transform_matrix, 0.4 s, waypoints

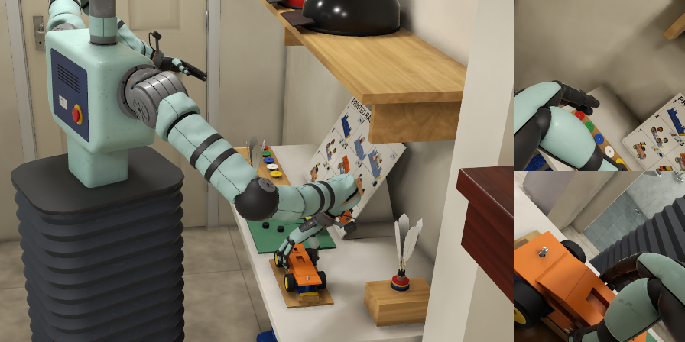R 300 -421 849, 2 -1 -100, -92 39 -2, 55, tips 13 6 105, 18 73 105, 3 73 105. L 428 297 1106, 35 -90 -26, -84 -42 34, 81, tips 13 10 103, 18 -89 104, 3 -89 105. Base. Camera -619 -1516 1747, 53 74 -42, 82 -57 3
right matrix: -0.390 -0.921 0.015 0.300 -0.921 0.390 -0.006 -0.421 -0.001 -0.016 -1.000 0.849; gripper: 0.055; thumb: 0.013 0.006 0.105; index: 0.018 0.073 0.105; middle: 0.003 0.073 0.105
left matrix: 0.412 -0.841 0.351 0.428 -0.096 -0.424 -0.901 0.297 0.906 0.338 -0.255 1.106; gripper: 0.081; thumb: 0.013 0.010 0.103; index: 0.018 -0.089 0.104; middle: 0.003 -0.089 0.105
base: 0.000 0.000 0.000

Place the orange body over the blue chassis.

right matrix: -0.390 -0.921 0.015 0.303 -0.921 0.390 -0.006 -0.417 0.000 -0.016 -1.000 0.874; gripper: 0.066; thumb: 0.013 0.000 0.105; index: 0.018 0.079 0.105; middle: 0.003 0.079 0.105
left matrix: 0.411 -0.841 0.353 0.428 -0.096 -0.425 -0.900 0.297 0.906 0.336 -0.256 1.106
